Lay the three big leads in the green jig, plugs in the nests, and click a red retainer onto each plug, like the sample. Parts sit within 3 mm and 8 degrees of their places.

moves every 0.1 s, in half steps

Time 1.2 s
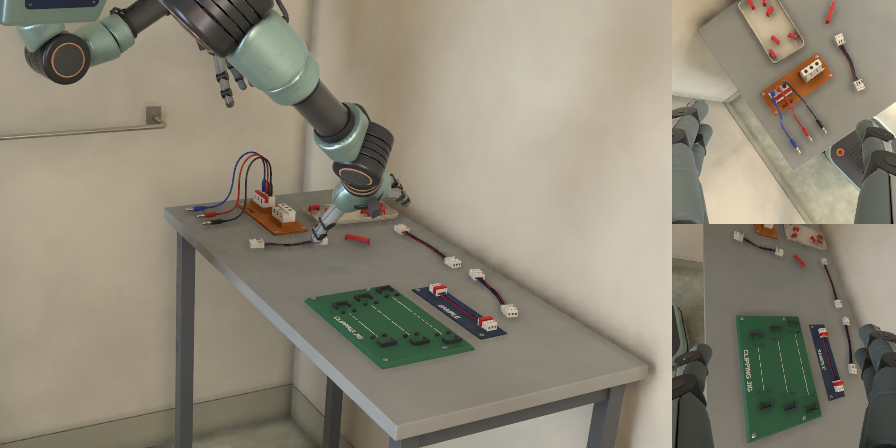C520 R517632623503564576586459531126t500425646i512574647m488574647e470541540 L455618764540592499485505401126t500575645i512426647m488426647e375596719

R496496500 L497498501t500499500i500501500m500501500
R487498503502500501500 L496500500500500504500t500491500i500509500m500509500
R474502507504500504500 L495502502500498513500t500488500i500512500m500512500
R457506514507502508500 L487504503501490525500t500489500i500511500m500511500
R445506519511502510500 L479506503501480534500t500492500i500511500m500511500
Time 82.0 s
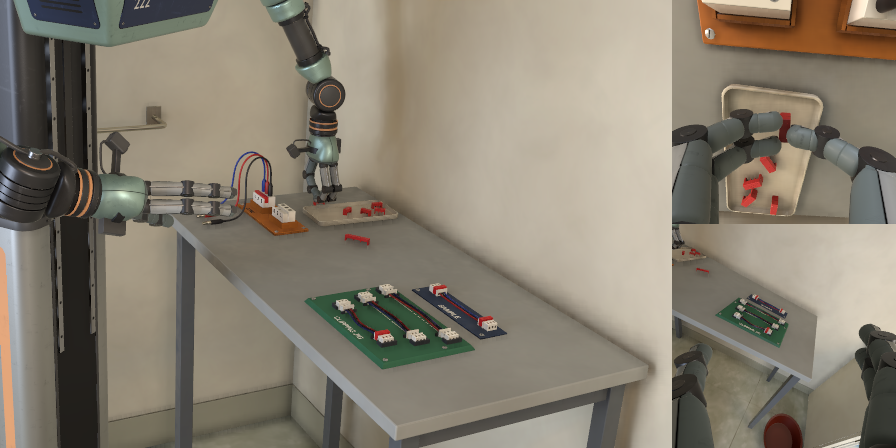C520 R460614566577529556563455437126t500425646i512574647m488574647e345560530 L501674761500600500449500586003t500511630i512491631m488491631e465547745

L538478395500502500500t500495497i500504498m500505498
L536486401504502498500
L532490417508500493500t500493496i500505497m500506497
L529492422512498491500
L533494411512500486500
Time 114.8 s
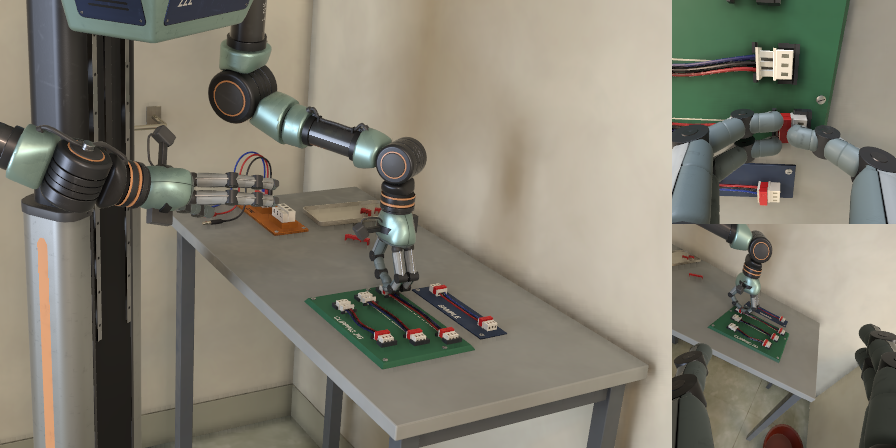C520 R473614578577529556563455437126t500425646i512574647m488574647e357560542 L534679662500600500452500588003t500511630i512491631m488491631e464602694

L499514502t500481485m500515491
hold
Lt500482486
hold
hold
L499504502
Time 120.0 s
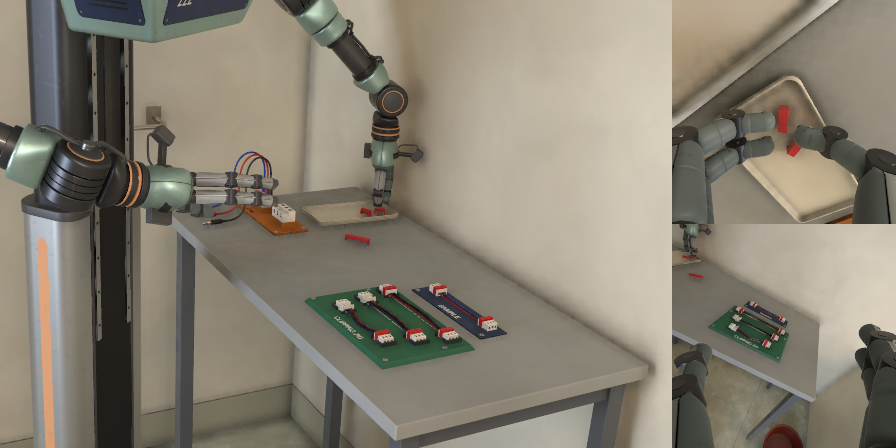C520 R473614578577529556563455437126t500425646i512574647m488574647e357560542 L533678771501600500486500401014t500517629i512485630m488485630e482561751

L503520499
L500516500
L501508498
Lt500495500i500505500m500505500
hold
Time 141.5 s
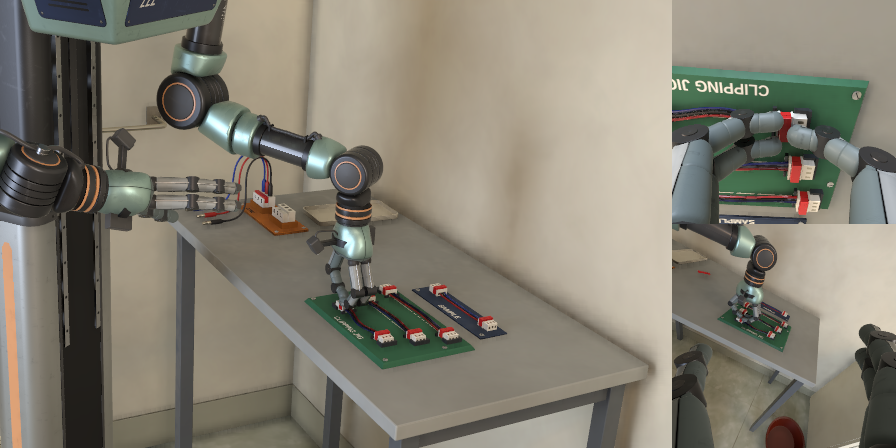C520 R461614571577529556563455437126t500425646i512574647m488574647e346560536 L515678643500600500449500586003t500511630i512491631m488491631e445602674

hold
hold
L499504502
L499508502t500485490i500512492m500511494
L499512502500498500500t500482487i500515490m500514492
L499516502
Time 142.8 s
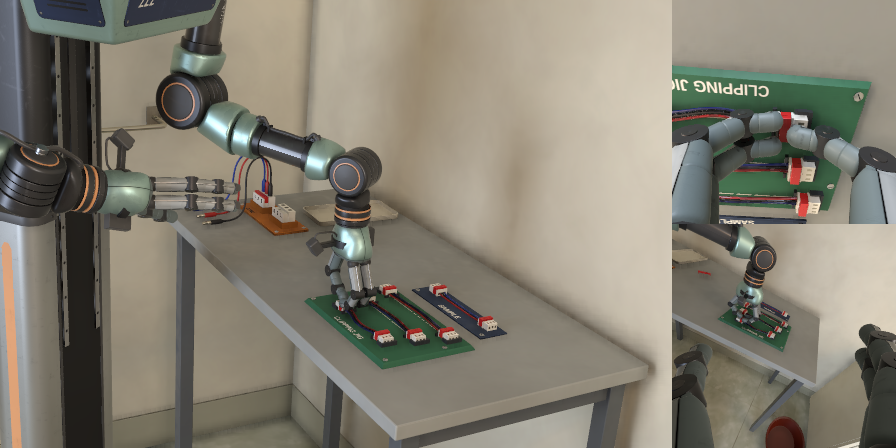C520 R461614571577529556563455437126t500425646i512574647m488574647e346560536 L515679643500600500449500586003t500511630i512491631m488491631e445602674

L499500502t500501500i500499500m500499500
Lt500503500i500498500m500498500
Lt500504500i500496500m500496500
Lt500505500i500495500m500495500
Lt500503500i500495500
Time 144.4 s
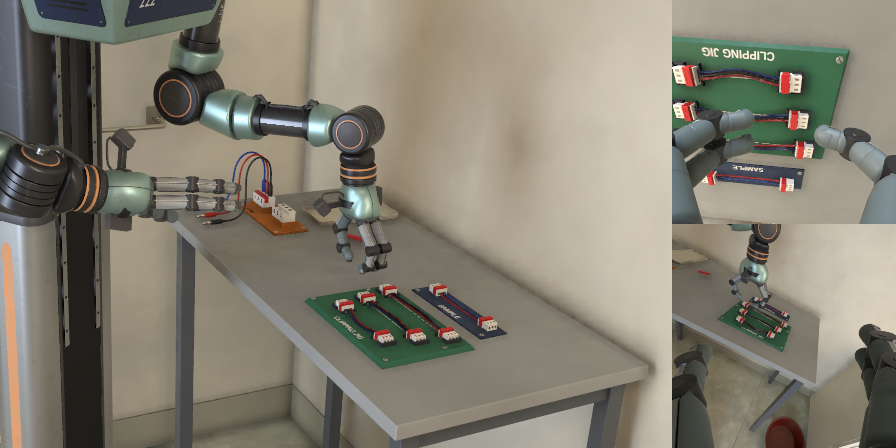C520 R461614571577529556563455437126t500425646i512574647m488574647e346560536 L520660647509600497451507587049t500534631i512468632m488468632e442602680

L529434526494502483500
L523452520495502485500
L514468515495502488500
L508484507
L502494504499500497500
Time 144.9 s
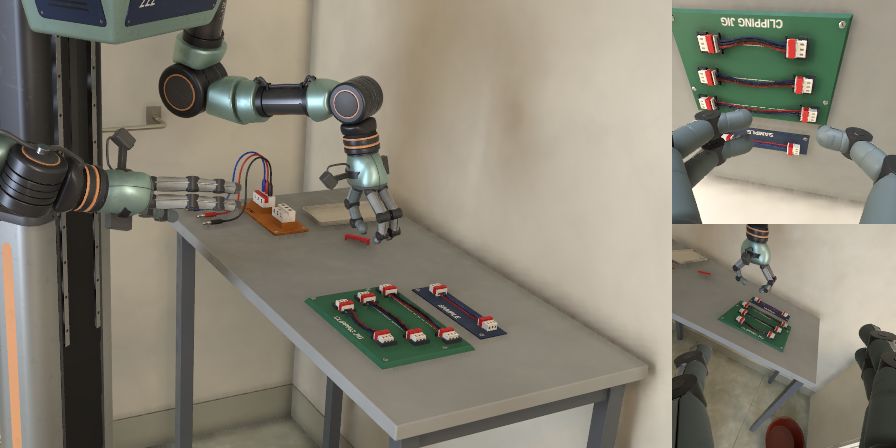C520 R461614572577529556563455437126t500425646i512574647m488574647e346560536 L525651651519598493453515587050t500535630i512467632m488467632e443600690

hold
L500500500
hold
hold
hold
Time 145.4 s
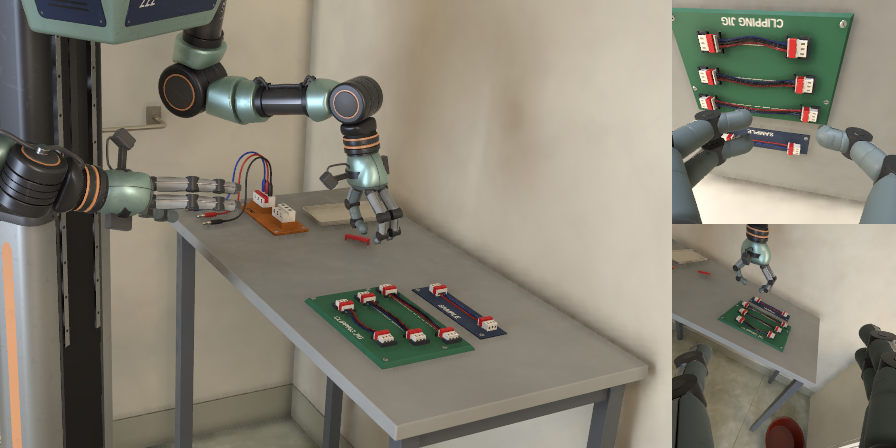C520 R461614571577529556563455437126t500425646i512574647m488574647e346560536 L525651651520598493453515587050t500535630i512467632m488467632e443600690

hold
hold
hold
hold
hold
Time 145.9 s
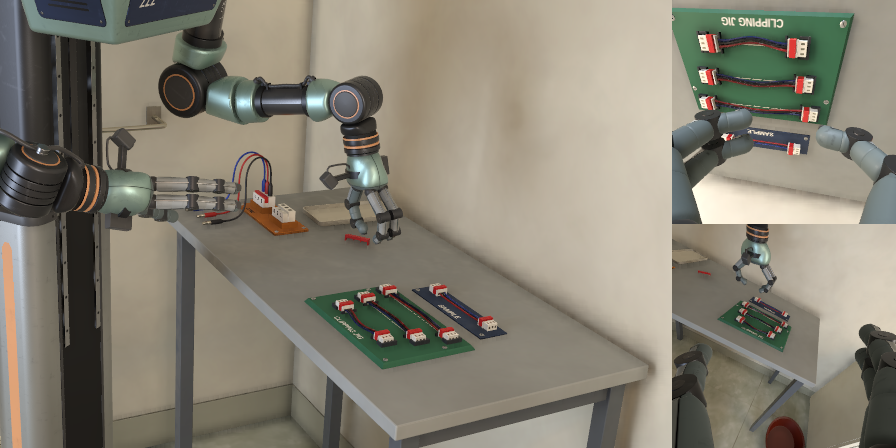C520 R461614571577529556563455437126t500425646i512574647m488574647e346560536 L525651650520598493453515587050t500535630i512467632m488467632e443600690

done
